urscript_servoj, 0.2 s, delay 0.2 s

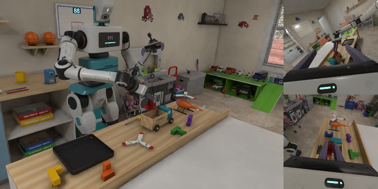R joints 60 44 -62 73 -62 62 -70, 572 -123 161, 13 81 -57, 99 -15 0, 22. L joints 6 21 32 137 -80 86 -47, 379 172 373, 48 -87 -11, -84 -42 -33, 128. Torso joints 368. Base. Camera 1137 -1059 574, -52 78 -34, 82 57 6
servoj([1.0400, 0.7594, -1.0841, 1.2823, -1.0760, 1.0906, -1.2252]) # right
rq_move(212) # right
servoj([0.0989, 0.3700, 0.5636, 2.3978, -1.4049, 1.4949, -0.8193]) # left
rq_move(0) # left
set_torso([0.368])
set_base([0.000, 0.000, 0.0000])

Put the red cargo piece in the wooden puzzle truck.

servoj([1.0318, 0.7486, -1.0861, 1.2684, -1.0759, 1.0967, -1.2485]) # right
rq_move(255) # right
